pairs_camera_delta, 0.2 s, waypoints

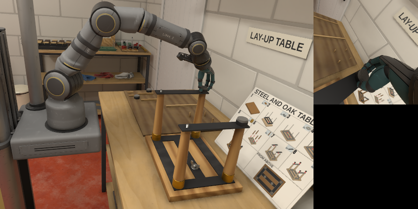R 193 -65 974, -9 91 40, 76 -20 61, 26, tips 11 19 104, 21 59 105, 5 58 104. Base. Camera 571, 9 -91 -40

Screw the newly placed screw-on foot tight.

position x=-1 y=-1 z=+1 rotation rx=-0.9 ry=+9.6 rz=+4.2 grip=-15 thumb thumb_x=+10 thumb_y=+31 thumb_z=-13 index index_x=-4 index_y=-16 index_z=-5 middle middle_x=+0 middle_y=-14 middle_z=-6 | base forward=+0 left=+0 turn_left=+0.0
